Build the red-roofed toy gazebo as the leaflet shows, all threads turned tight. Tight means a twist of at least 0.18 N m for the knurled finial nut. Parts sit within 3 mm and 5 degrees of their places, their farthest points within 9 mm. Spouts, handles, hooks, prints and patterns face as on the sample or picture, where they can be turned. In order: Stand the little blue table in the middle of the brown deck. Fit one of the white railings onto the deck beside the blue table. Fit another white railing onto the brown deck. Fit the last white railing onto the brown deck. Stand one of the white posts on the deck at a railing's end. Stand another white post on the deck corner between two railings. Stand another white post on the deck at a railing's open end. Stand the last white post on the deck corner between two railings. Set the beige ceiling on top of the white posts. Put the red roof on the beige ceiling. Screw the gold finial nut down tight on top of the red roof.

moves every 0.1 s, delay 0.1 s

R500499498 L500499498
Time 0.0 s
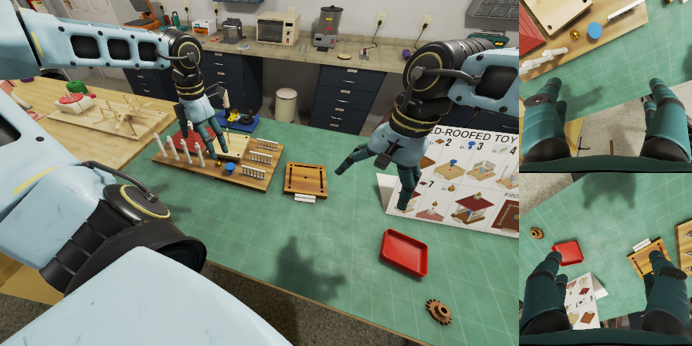C548 R555578315500600500427500568112t519434631i519566631m481566631r481434631e570511240 L457585356500600500573500432112t519566631i519434631m481434631r481566631e407513300

B503500505
B510499516
B520497532
B529496548
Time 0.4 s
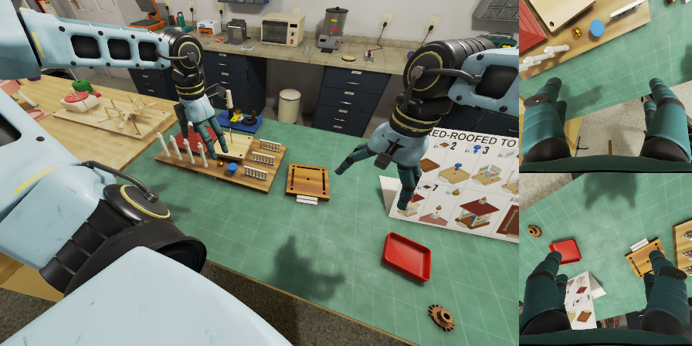C548 R556577316500600500427500568112t519434631i519566631m481566631r481434631e570511240 L458584357500600500573500432112t519566631i519434631m481434631r481566631e408513302

B536497560
B541497567
B543496570
B542496570
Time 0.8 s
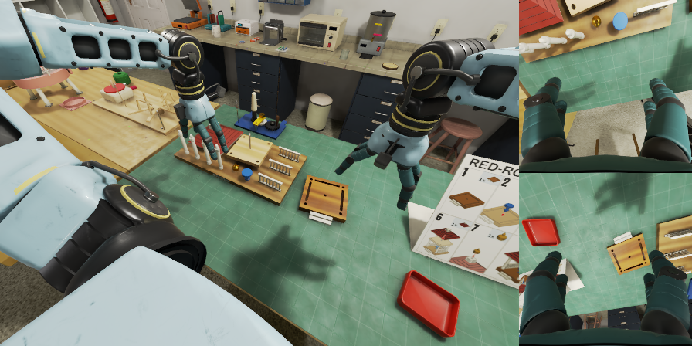C548 R556578315500600500427500568112t519434631i519566631m481566631r481434631e568512237 L457585357500600500573500432112t519566631i519434631m481434631r481566631e407513302

R499499497 B539497565
B534497556
B526497543
B517498528
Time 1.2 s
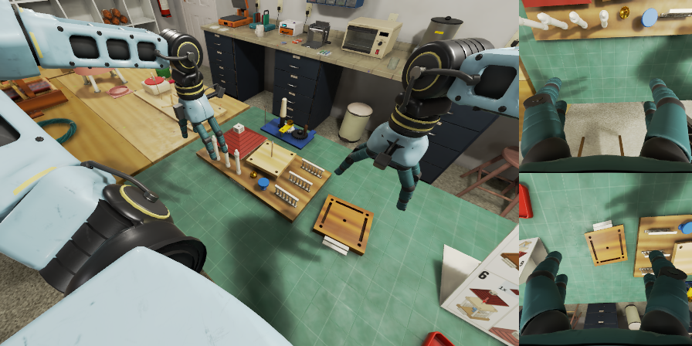C549 R555578315500600500427500568112t519434631i519566631m481566631r481434631e568511238 L457585356500600500573500432112t519566631i519434631m481434631r481566631e407513300

B507499512
hold
hold
hold
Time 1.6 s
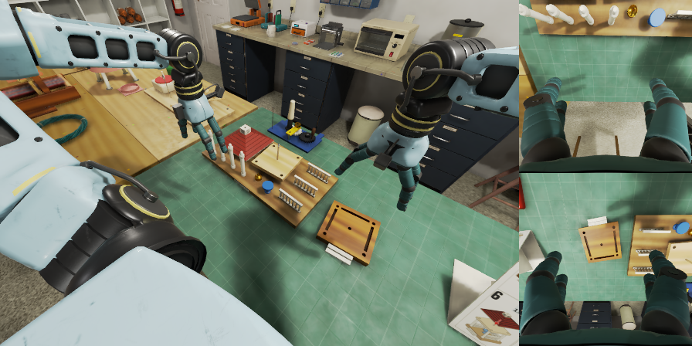C548 R555577315500600500427500568112t519434631i519566631m481566631r481434631e570511240 L457584356500600500573500432112t519566631i519434631m481434631r481566631e407513300

hold
hold
R506499491
R512496479
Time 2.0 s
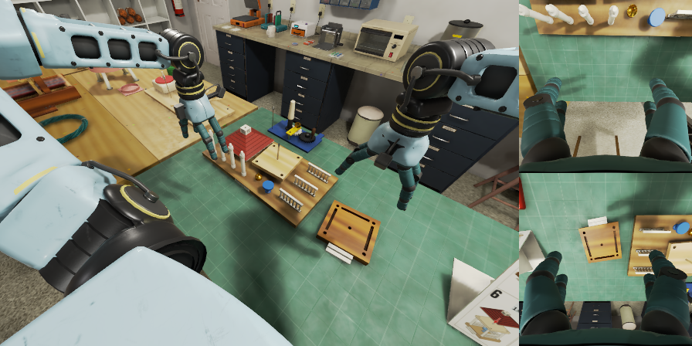C548 R556578315500600500427500568112t519434631i519566631m481566631r481434631e570511240 L457585356500600500573500432112t519566631i519434631m481434631r481566631e407513300

R522493465
R529492456
R534492451
R536491448
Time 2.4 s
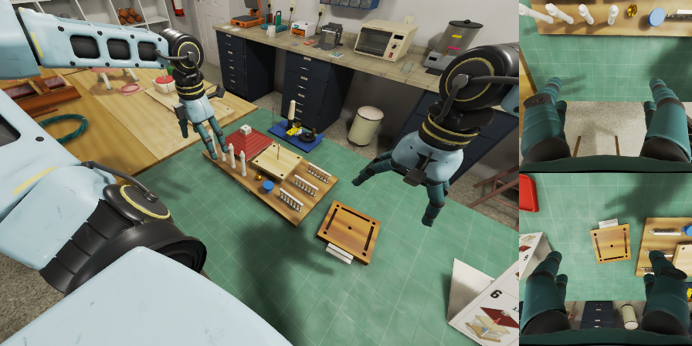C548 R563576304500600500427500568112t519434631i519566631m481566631r481434631e576506232 L457584356500600500573500432112t519566631i519434631m481434631r481566631e407513300

R537491447
R537491446
R537491445
R537491445
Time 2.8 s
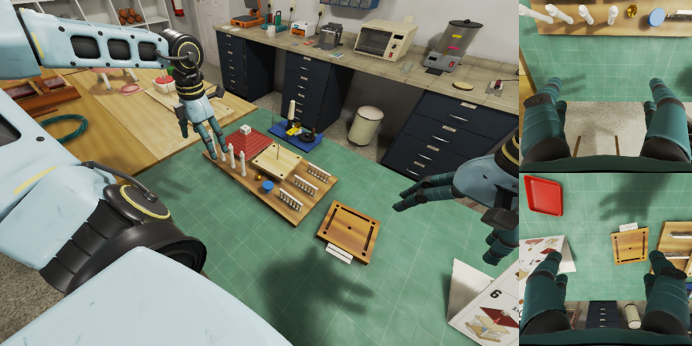C548 R576573287500600501427499568112t519434631i519566631m481566631r481434631e586502214 L457585356500600500573500432112t519566631i519434631m481434631r481566631e407513301

R537491445e525511446
R537491445e528522445
R538492445e528530445
R538492446e523534447
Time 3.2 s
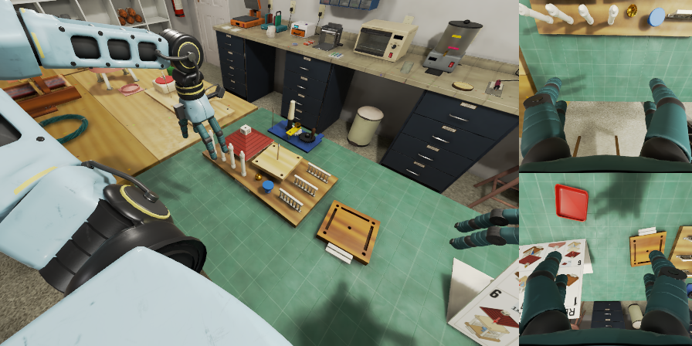C548 R589570269500600501427499568112t519434631i519566631m481566631r481434631e595505195 L457585357500600500573500432112t519566631i519434631m481434631r481566631e407513301

R538492446e519538449
R538491446
R538491445
R537491445
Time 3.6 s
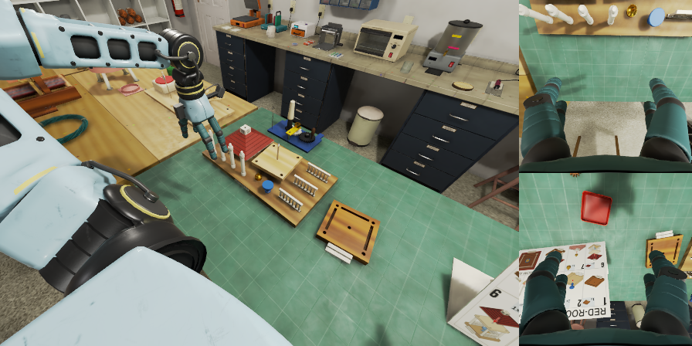C548 R602567251500600501426499568112t519434631i519566631m481566631r481434631e601517176 L457584357500600500573500432112t519566631i519434631m481434631r481566631e407513301

R536492447
R535493449
R531495455
R526497462
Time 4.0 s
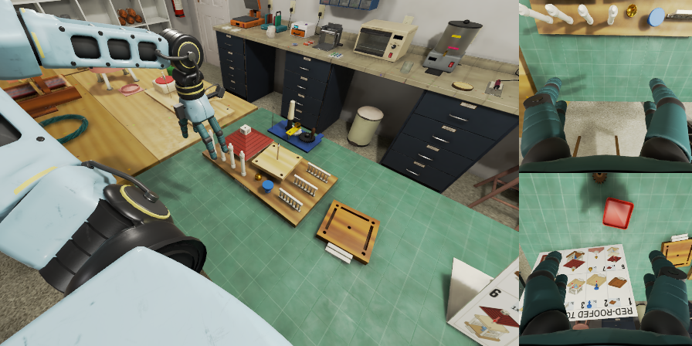C548 R614564234499600501427499568112t519434631i519566631m481566631r481434631e601528162 L457584357500600500573500432112t519566631i519434631m481434631r481566631e407513301

R518503474
R510509484
R504509493
hold
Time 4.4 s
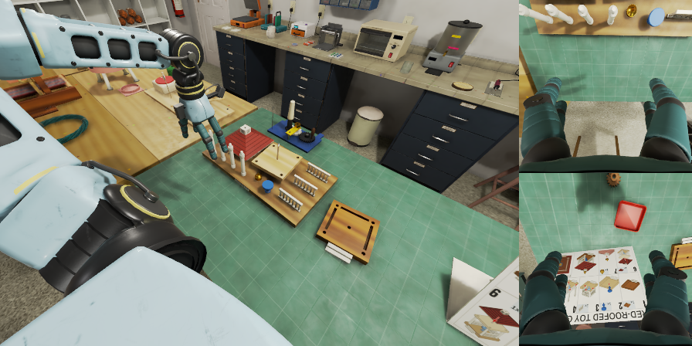C548 R620566226500600500427499568112t519434631i519566631m481566631r481434631e600535156 L457584357500600500573500432112t519566631i519434631m481434631r481566631e407513301

hold
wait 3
R499499498
R499499497
hold
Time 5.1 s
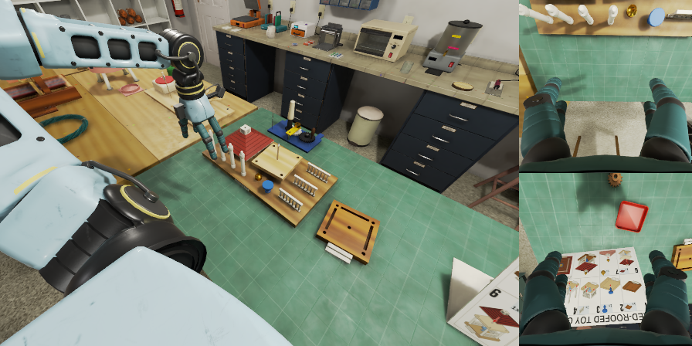C548 R620567225500600500427500568112t519434631i519566631m481566631r481434631e600536156 L457584357500600500573500432112t519566631i519434631m481434631r481566631e407513301

hold
hold
hold
L499500499500499499500
L498502499499498498500e496505500
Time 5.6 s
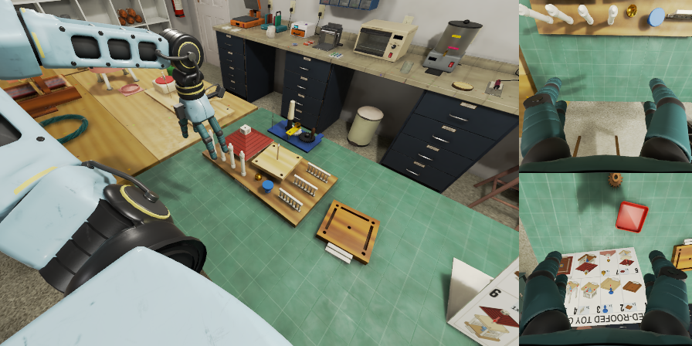C548 R620567225500600500427500568112t519434631i519566631m481566631r481434631e600536155 L457584357500600500573500432112t519566631i519434631m481434631r481566631e407513301

L498506499498495496500e492512501
L498510498497493493500e488520502
L500515497495490491500e485527503
L504519496494489489500e484534505
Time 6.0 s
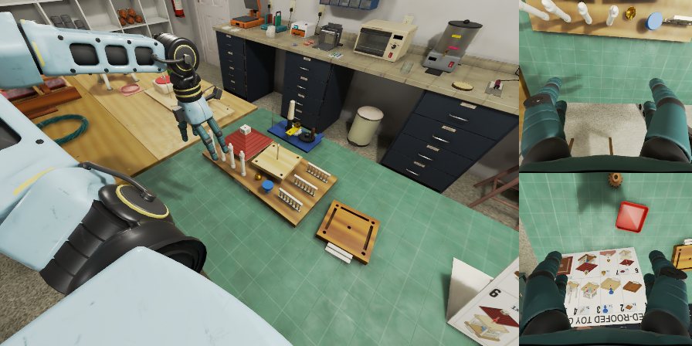C548 R620567225500600500427500568112t519434631i519566631m481566631r481434631e600536155 L457587357506600497577494437112t519566631i519434631m481434631r481566631e405517301

L511523495492489488500e486540509
L520525494490490487500e490546514
L529527493489491488500e495548518
L539526491488494489500e502548523
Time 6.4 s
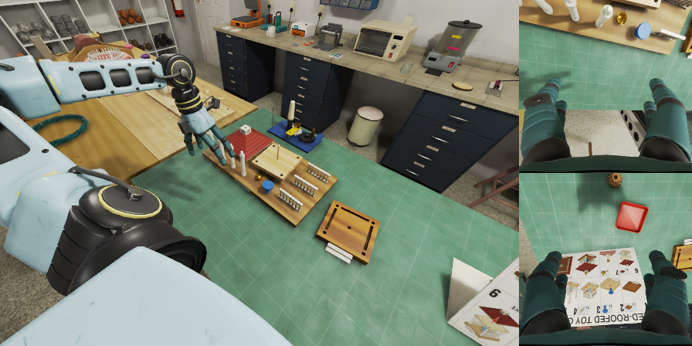C548 R620567225500600500427500568112t519434631i519566631m481566631r481434631e601536155 L462595355521597489583476449112t519566631i519434631m481434631r481566631e400530304

L547523489489497491500e510546528
L554517488490500494500e519538533
L558511488492502497500e527529536
L557505488495503501500
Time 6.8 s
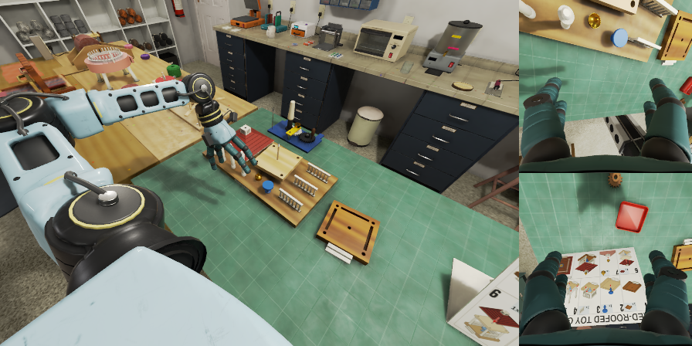C548 R620567225500600500427500568112t519434631i519566631m481566631r481434631e601536155 L478603352531592477581462456112t519566631i519434631m481434631r481566631e402545313

L554500489498504504500e536512535
Re499498500 L547495492502504507500e538498532
Re500498501 L539491496505503510500e538486528
L530486502509502512500e536474522
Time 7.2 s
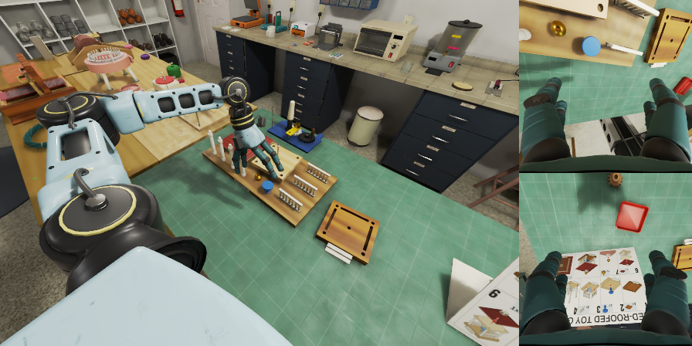C548 R620567225500600500427500568112t519434631i519566631m481566631r481434631e600537155 L496604348525593473581465453112t519566631i519434631m481434631r481566631e414551325

L521482508512500513500e533468517
L512481512513498512500e528468511
L506481513513497511500e522469506
L501481514513496510500e519471503
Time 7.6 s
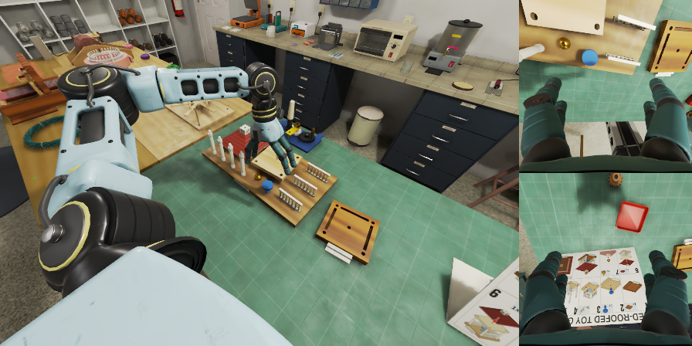C548 R620567225500600500427500568112t519434631i519566631m481566631r481434631e600536155 L503598351510598485585484450112t519566631i519434631m481434631r481566631e425541331

L499483513511496508500e513475500
L498486511509497506500e510480499
L498491507506498504500e507487499
L498495503e504492499
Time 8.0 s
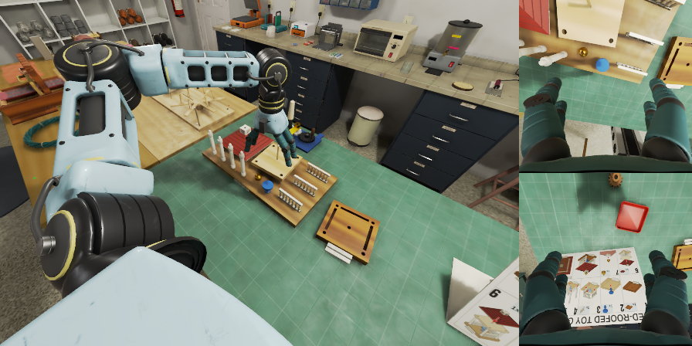C548 R620567225500600500427500568112t519434631i519566631m481566631r481434631e600536155 L503592356501600498588498453112t519566631i519434631m481434631r481566631e430533332

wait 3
L499499500
hold
L499503499t500490500i500510500m500510500r500490500
L499512499t500488500i500512500m500512500r500488500e501508503
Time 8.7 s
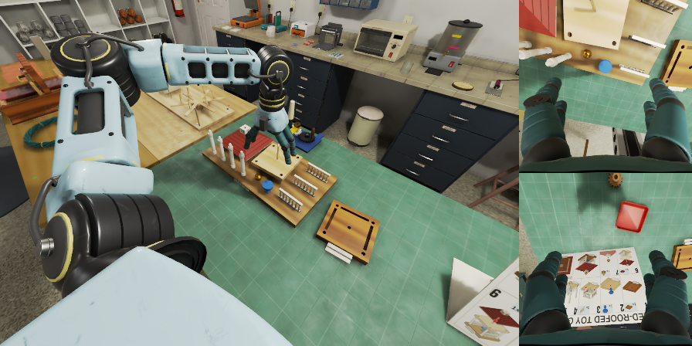C548 R620567225500600500427500568112t519434631i519566631m481566631r481434631e600536155 L503591357500600500588500453112t519566631i519434631m481434631r481566631e431531332

L499523499t500489500i500512500m500512500r500488500e499515504
L499536499t500489500i500511500m500511500r500489500e501521506
L498546499t500489500i500511500m500511500r500489500e501524506
L498551499t500489500i500511500m500511500r500489500e504523506
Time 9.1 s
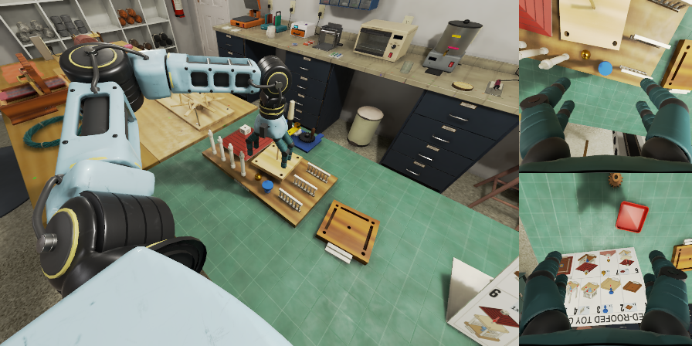C548 R620567225500600500427500568112t519434631i519566631m481566631r481434631e600536155 L503598357500600500588500453090t519553631i519447631m481447631r481553631e431535333

L498549499t500489500i500511500m500511500r500489500
L499543499t500489500i500511500m500511500r500489500
L499536499t500489500i500511500m500511500r500489500e503514503
L499527499t500488500i500511500m500511500r500489500
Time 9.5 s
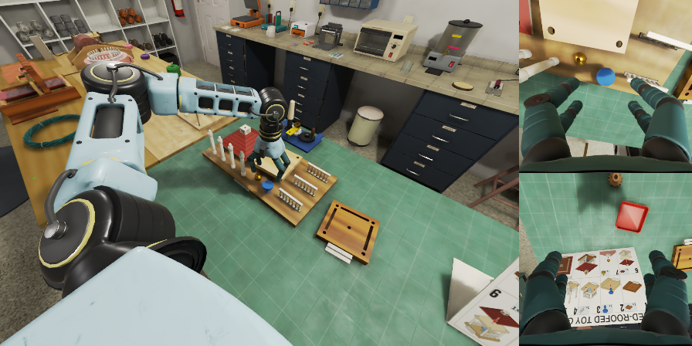C548 R620567225500600500427500568112t519434631i519566631m481566631r481434631e600536155 L503615357500600499588500453063t519539631i519459631m481459631r481541631e432541334

L498519499501499500500t500495500i500511500m500511500r500489500
Lt500495500i500505500m500505500r500495500
L499504499t500498499i500502499m500502499r500498499
Lt500491498i500510497m500510497r500490497
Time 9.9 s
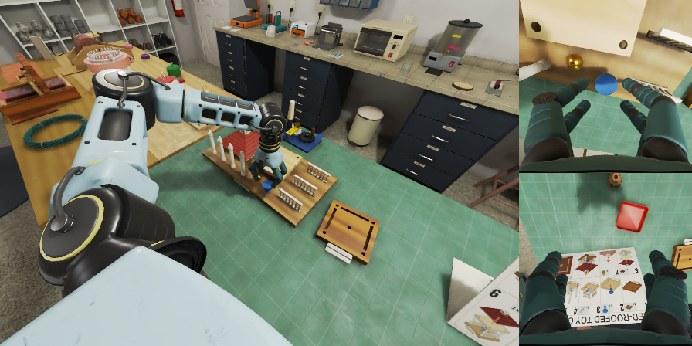C548 R620566225500600500427500568112t519434631i519566631m481566631r481434631e600536155 L502623357500600500589500454042t519529632i519471632m481471632r481529632e433544335

Lt500499500i500502500m500502500r500498500
hold
hold
hold
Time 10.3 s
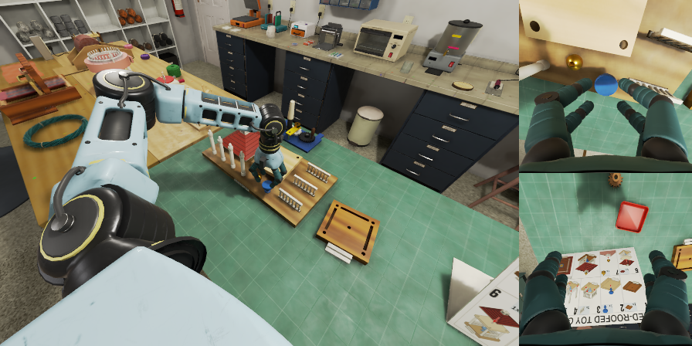C548 R620567225500600500427500568112t519434631i519566631m481566631r481434631e600536155 L502623357500600500589501454035t519525631i519474631m481474631r481526631e433545335

hold
L498498499
hold
hold
hold
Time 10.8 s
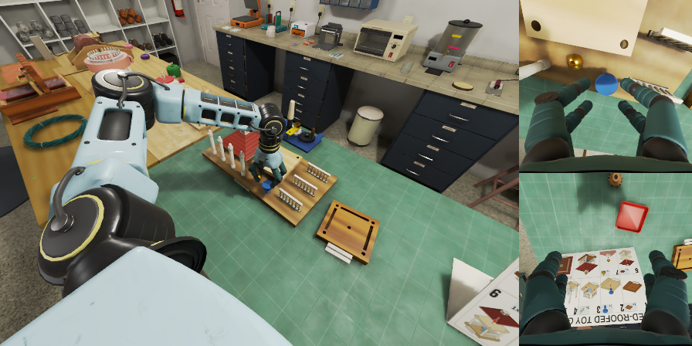C548 R620567225500600500427500568112t519434631i519566631m481566631r481434631e600536155 L502623357500600500589500454037t519527631i519473631m481473631r481527631e432545335

L500507499
L501513500500501499500
L501517500
L500516500
L499514499
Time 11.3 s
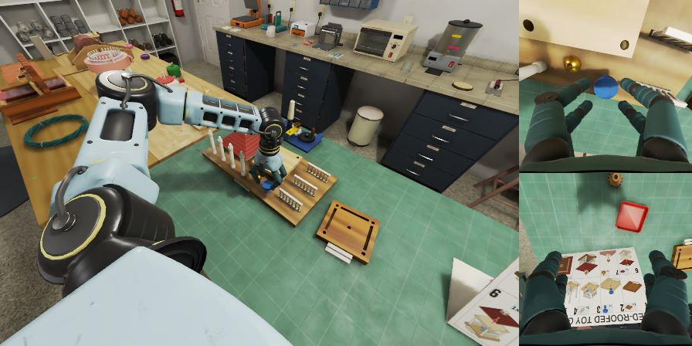C548 R620567225500600500427500568112t519434631i519566631m481566631r481434631e600536155 L503627357500600500588500453038t519527631i519473631m481473631r481527631e433545336

L499512498
L499507499500500500500
hold
hold
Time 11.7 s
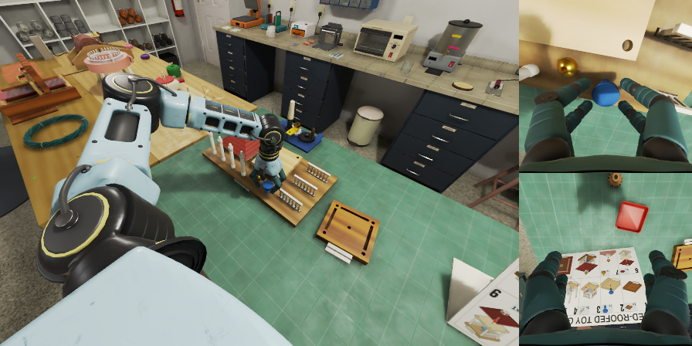C548 R620567225500600500427500568112t519434631i519566631m481566631r481434631e600536155 L503631357500600500588500453038t519527631i519473631m481473631r481527631e435547336

Lt500495500i500506500m500506500r500494500
hold
Lt500494500
Lt500494500i500506500m500506500r500494500
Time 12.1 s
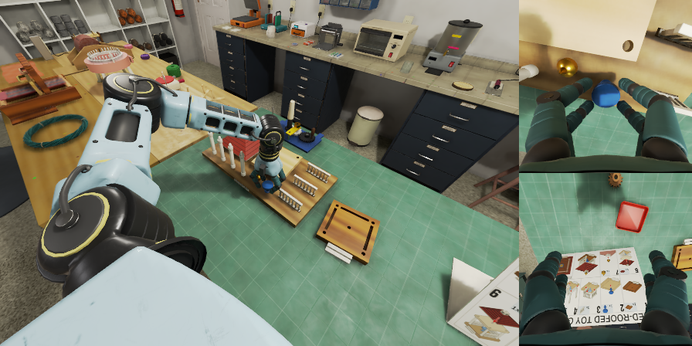C548 R620567225500600500427500568112t519434631i519566631m481566631r481434631e600536155 L503631357500600500588500453031t519523631i519476631m481476631r481524631e435547336

Lt500494500i500506500m500506500r500494500
Lt500494500i500506500m500506500r500494500
Lt500498499i500502499m500502499r500498499
Lt500493497i500511496m500511496r500489496
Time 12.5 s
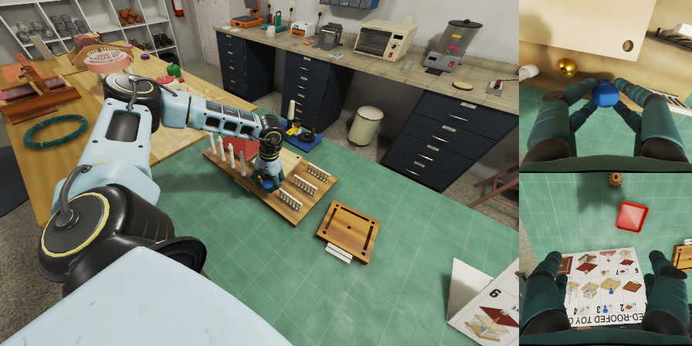C548 R620567225500600500427500568112t519434631i519566631m481566631r481434631e600536155 L503631357500600500588500453021t519518632i519481632m481481632r481519632e435547336

Lt500488494i500520491m500520491r500480491
Lt500484493i500525488m500525488r500476488
Li500524489r500477489
Lt499486495r500478490
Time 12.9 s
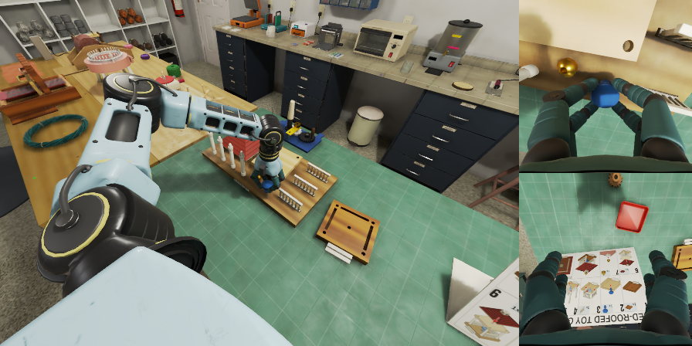C548 R620567225500600500427500568112t519434631i519566631m481566631r481434631e600536155 L503631357500600500588500453016t519516630i519483631m481483631r481516630e435547336

hold
hold
L499491499
L500481499
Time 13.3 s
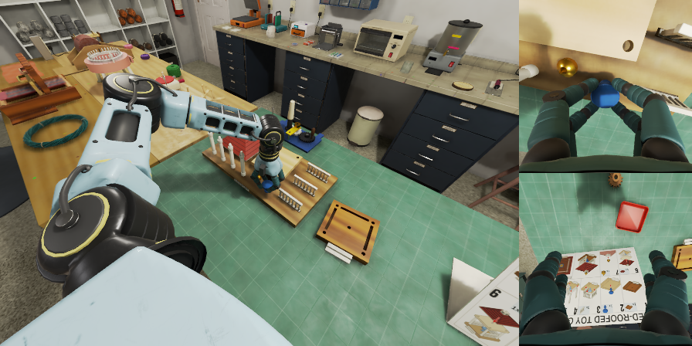C548 R620567225500600500427500568112t519434631i519566631m481566631r481434631e600536155 L503631357500600500588500453016t519516630i519483631m481483630r481516630e435547336

L500470499
L503464497
L511459492
L522457486
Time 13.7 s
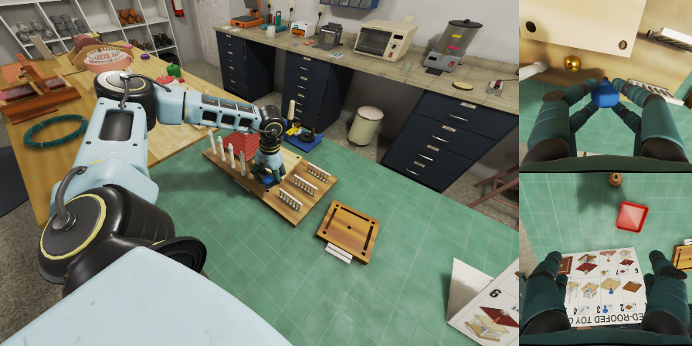C548 R620567225500600500427500568112t519434631i519566631m481566631r481434631e600536155 L503623356500600500588500453016t519516630i519483631m481483630r481516630e432545335

L535466478e527482506
L546478473
L552490469
L554496467
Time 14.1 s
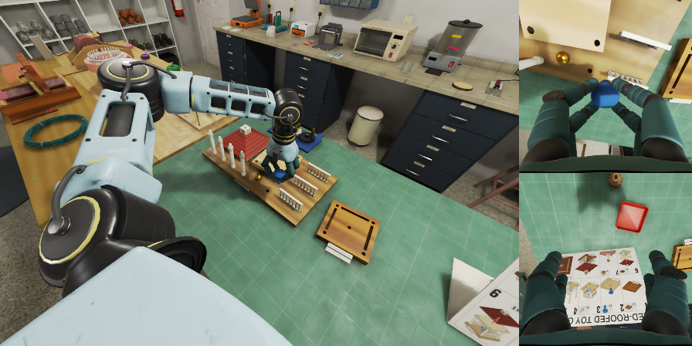C548 R620566225500600500427500568112t519434631i519566631m481566631r481434631e600536155 L514611351500600500588500453016t519516630i519483631m481483630r481516630e440540337

L555499467
L554499467
L555499467e558495495
L554500467
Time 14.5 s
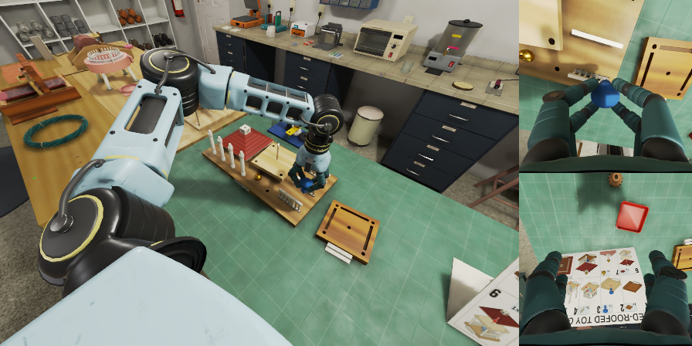C548 R620567225500600500427500568112t519434631i519566631m481566631r481434631e600536155 L532610340499600500588501453016t519516630i519483631m481483630r481516630e458537338

L555501467
L554503467
L550510470
L544520473
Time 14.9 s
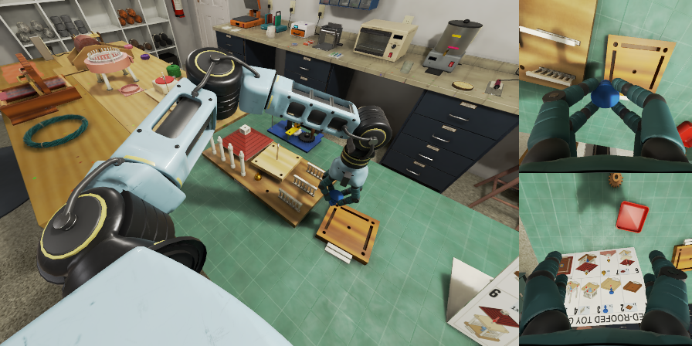C548 R620567225500600500427500568112t519434631i519566631m481566631r481434631e600536155 L552610329499600500588501453016t519516630i519483631m481483630r481516630e477537335

L531529481
L518533489
L507530496
L501524500
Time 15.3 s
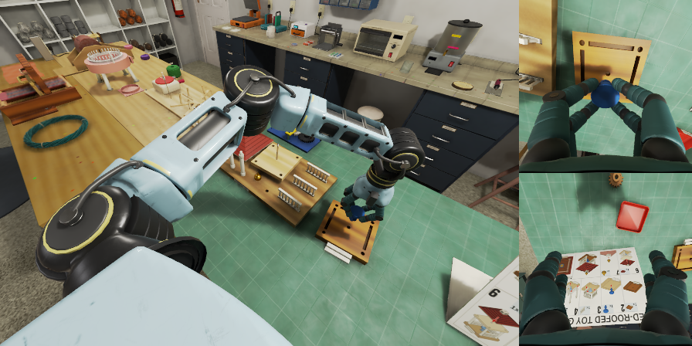C548 R620567225500600500427500568112t519434631i519566631m481566631r481434631e599536155 L564619321499600500588501453016t519516630i519483631m481483630r481516630e491542330

L498514500
L498506500
hold
hold
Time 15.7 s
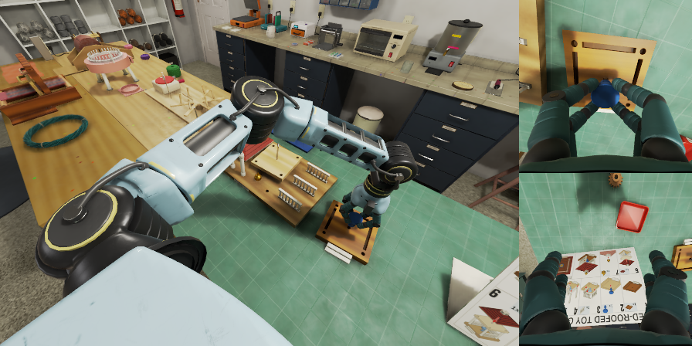C548 R620567225500600500427500568112t519434631i519566631m481566631r481434631e600536155 L565625321500600500588500453016t519516630i519483631m481483630r481516630e492546329

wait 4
L498499500
hold
hold
L499503501
L499507501
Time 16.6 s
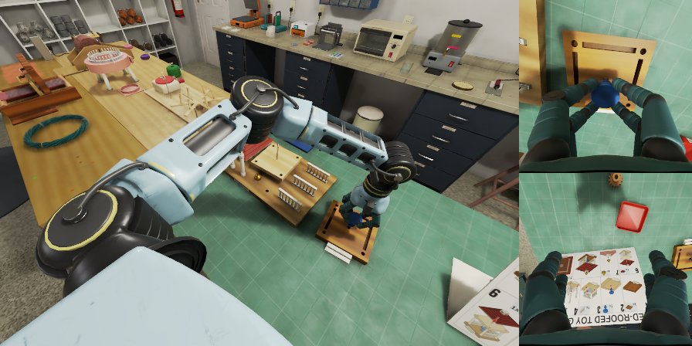C548 R620567225500600500427500568112t519434631i519566631m481566631r481434631e600536155 L565625321500600500588500453016t519516630i519483631m481483630r481516630e492546329

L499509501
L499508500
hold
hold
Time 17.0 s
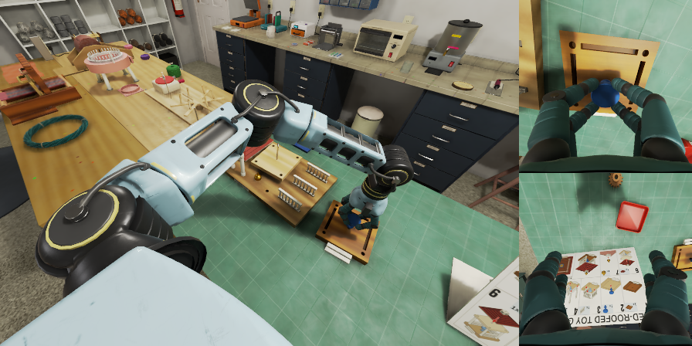C548 R620567225500600500427500568112t519434631i519566631m481566631r481434631e600536155 L565628321500600500588500453015t519515630i519484630m481484630r481516630e493547329

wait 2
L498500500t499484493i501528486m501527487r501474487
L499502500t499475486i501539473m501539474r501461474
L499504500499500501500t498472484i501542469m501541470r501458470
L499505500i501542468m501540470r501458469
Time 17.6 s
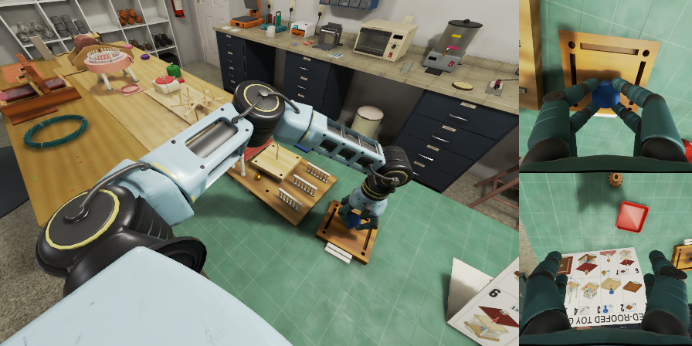C548 R620567225500600500427500568112t519434631i519566631m481566631r481434631e600536155 L565628321500600500588500453014t520515630i519484630m481485630r481516630e493548329

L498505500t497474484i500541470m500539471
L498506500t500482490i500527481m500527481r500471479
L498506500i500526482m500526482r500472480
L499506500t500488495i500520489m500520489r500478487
